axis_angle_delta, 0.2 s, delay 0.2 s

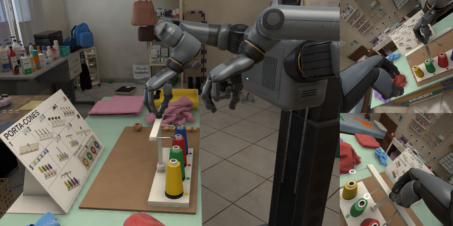R 491 -12 259, 2 3 -100, 100 -1 2, 4, tips 17 39 122, 25 58 125, 6 60 125, -13 40 65. L 387 218 341, 0 0 -100, -97 24 0, 34, tips 17 -21 124, 26 -72 124, 6 -73 125, -13 -40 66. Camera 749 888 623, -29 -88 -37, -95 32 -3

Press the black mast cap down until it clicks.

right position: 0.6 -1.0 2.9; rotation: -0.37 0.79 0.48 1.1; gripper: 0.9; thumb: 0.0 -0.3 0.0; index: 0.0 0.3 0.0; middle: 0.0 0.3 0.0; ring: 0.0 0.0 0.2
left position: 0.4 0.0 -0.1; rotation: -0.05 0.99 0.09 0.2; thumb: 0.0 0.0 0.0; index: 0.0 0.0 0.0; middle: 0.0 0.0 0.0; ring: 0.0 0.0 0.0
